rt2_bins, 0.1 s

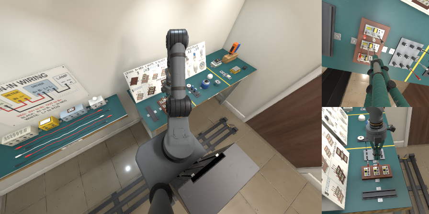R 441 -230 103, -1 0 -100, 86 -50 -1, 4. Camera -2 132 892, 45 -28 -85, -54 -84 0

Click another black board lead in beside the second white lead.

0 129 128 124 128 128 128 255
